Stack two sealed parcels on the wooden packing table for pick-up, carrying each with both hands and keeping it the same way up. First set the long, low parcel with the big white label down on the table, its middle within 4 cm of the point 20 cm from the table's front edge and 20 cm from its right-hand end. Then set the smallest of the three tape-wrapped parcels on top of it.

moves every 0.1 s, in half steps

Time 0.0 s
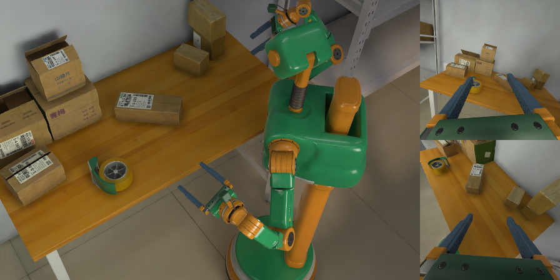C551 R546812608432573503504500600080e616806590 L492803454431507572567467567080e560839424

hold
R500504500 L500506500
R500516500e500516500 L500516500e500516500
R500532500e499532502 L500532500e499532497
R500546500e500544500 L500544500e500544500
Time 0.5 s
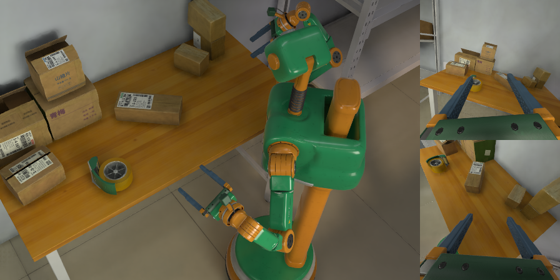C551 R546817609432573503504500600080e616810590 L492808454431507572567467567080e560843425

R498554499e504550495 L498554499e504548506
R500550500e502546496 L498550499e502546505
R501542498e500542500 L501542498e500542500
R501540498e499540502 L501542498e501540498
R500542500e500540500 L500544500e500542500
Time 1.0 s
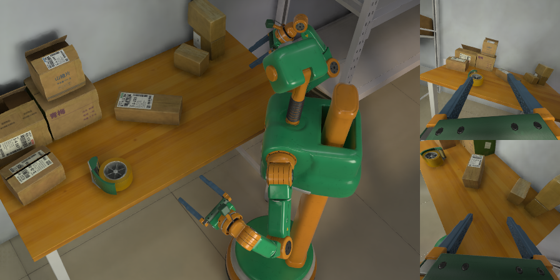C551 R546829608432573503504500600080e617822589 L492820454431507572567467567080e560855425

R500542500e500540500 L500542500e500542500
R500542500e500542500 L500540500e500540500
R500536500e499538502 L500536500e499538497
R500526500e495530507 L500526500e495532491
hold
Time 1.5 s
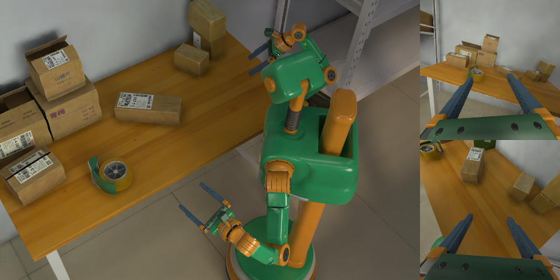C551 R546838608432574503504500600080e616832589 L492829454431507572567467567080e560865425

hold
hold
hold
hold
R482502497498500499500 L484504517
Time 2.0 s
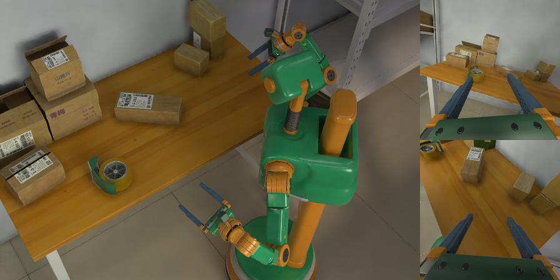C551 R546838608432573503504500600080e616832590 L492829454431507572567467567080e560866424

R464502493494502499500 L467506536499500497500
R445502492491504501500 L453508554498500495500
R432502491489504500500 L444510565498500495500
R424504489487504499500 L442512575498498495500
R422504489487506501500 L442512584498498495500
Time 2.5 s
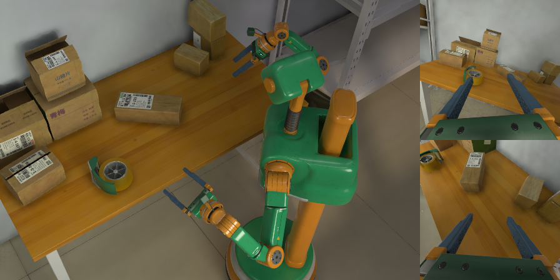C551 R529839606434575498508510599080e609827597 L478832471432512572565465567080e554862422

R420504488487506501500 L445514588498498495500
R420504488485506500500 L451514590498500495500e441462490
R420504488485506500500 L456516592499500493500e430470505
R422504489484506502500 L462516590499498493500e422490530
R420504488484506502500 L466516594498498495500
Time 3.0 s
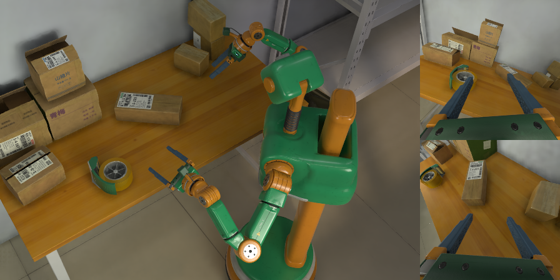C551 R508841602434575491513523596080e592823605 L465836496432518571562463569080e537854422

R422506489484506502500 L471514599498500495500
R421506486486506503500 L475516600498500495500
R421506486486506503500 L479516600498500495500
R423508487485508500500 L483516601498500495500
R422508489485508500500 L487518601499500493500
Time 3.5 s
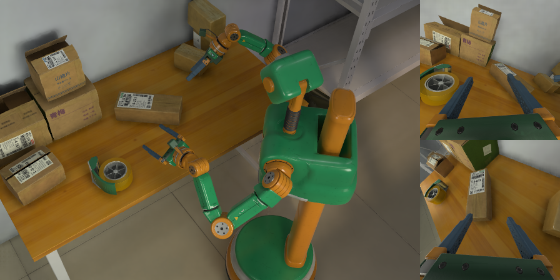C551 R487843599435574483518537591080e572825608 L458841523433524570559461570080e519859445

R421508486484506502500 L490520600499500493500
R421510486484506502500e434500487 L491520603498500495500e486500553
R422512489486508503500 L494518602498500495500e486488588
R421512486486508503500 L496518601499500493500
R421512486487506501500 L500518602499500493500
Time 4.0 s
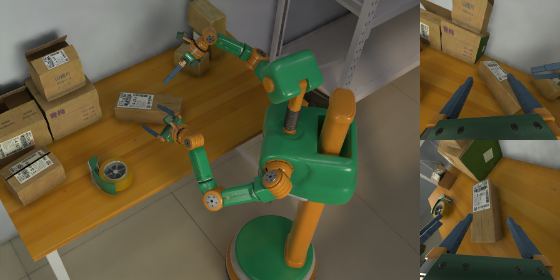C551 R466847595435572476523549584080e553826604 L455847551435530569557458571080e514857469

R422512489488506502500 L500518598498500495500
R429512489490506502500 L503518590
R439512489490506502500 L504516578499502497500e502462557
R451508492492504503500 L505510561500500496500e497456542
R464506493495504502500 L503506545e498460534
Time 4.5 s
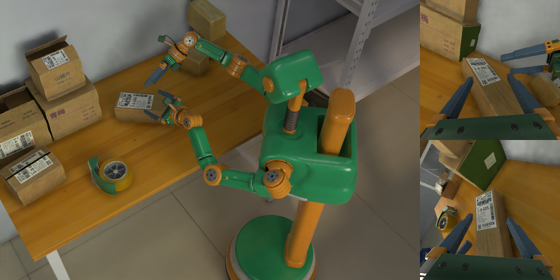C551 R449851593434570471526557578080e536822591 L454851572436534569555457572080e515848487

R481504494 L503502523
L502500505
R503498497
hold
hold
hold
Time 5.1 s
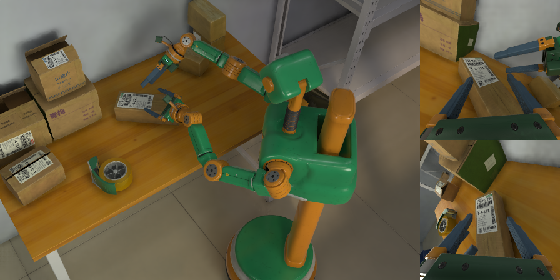C551 R447851593434569472526557578080e531819585 L454852575436534569555457572080e515846489

L503498497
L504498495
L504498495
hold
hold
R505508493 L500502489
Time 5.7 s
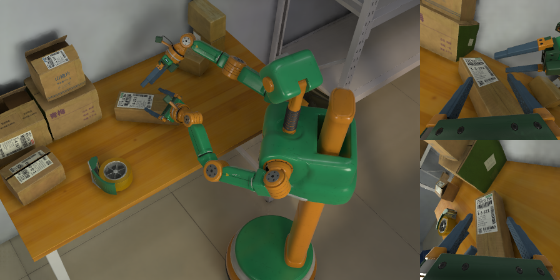C551 R447851593434569472526557578080e531819585 L455852574436534569555457572080e515846489

R506518492500498500500 L496508483
R507528490 L495522487500498500500e494500489
R506532485500496500500 L498532495498496499500e496496494
R506530481 L499534502498496499500e498494504
R506524476500496500500 L502530510500496500500e499488508
